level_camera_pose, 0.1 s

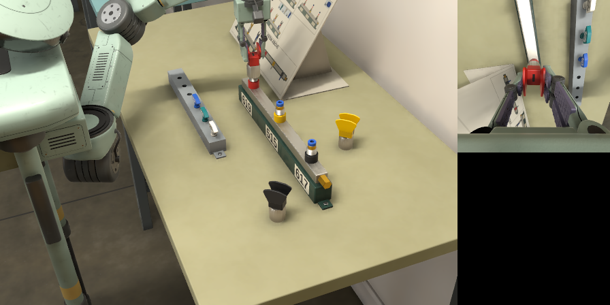R 29 738 1398, 0 100 0, -99 0 -17, 33. Base. Camera 921, -3 61 79, 100 5 0
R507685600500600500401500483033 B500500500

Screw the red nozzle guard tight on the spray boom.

R507685600500600500408500460025
